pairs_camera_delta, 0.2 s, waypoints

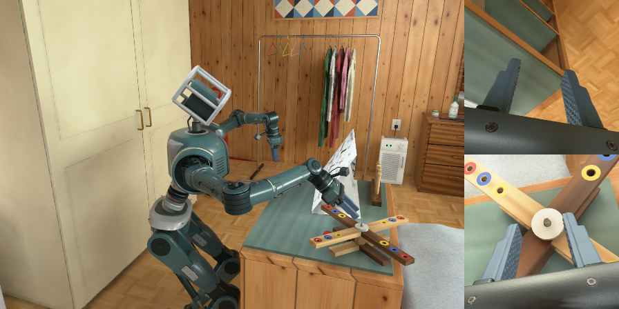R 415 194 1210, 72 70 -1, -31 30 -90, 44. L 220 16 1824, 15 93 35, -12 -33 94, 44. Base. Camera 1544, -1 -95 -31

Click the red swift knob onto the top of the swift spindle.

R: position x=-37 y=-1 z=+20 rotation rx=-1.1 ry=-4.9 rz=-4.4 | L: position x=+0 y=+0 z=+0 | base forward=+0 left=+0 turn_left=+0.0
